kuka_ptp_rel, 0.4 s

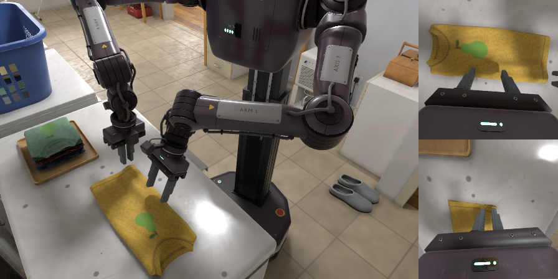R joints 92 42 -115 104 -65 -13 69, 471 -190 52, 14 -4 -99, -98 13 -14, 14. L joints 62 18 -82 92 -66 -49 132, 512 -29 54, 45 -12 -88, -26 -97 0, 60. Torso joints 800. Base. Camera 837 362 665, -62 -42 -66, -56 83 0

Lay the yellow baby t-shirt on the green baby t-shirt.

R: PTP_REL {A1 3.47, A2 -2.37, A3 -1.87, A4 -3.54, A5 1.03, A6 3.51, A7 -14.67}
R: GRIP(34.5)
L: PTP_REL {A1 -0.03, A2 -0.01, A3 -0.05, A4 -0.03, A5 0.09, A6 -0.02, A7 -0.05}
L: GRIP(59.6)
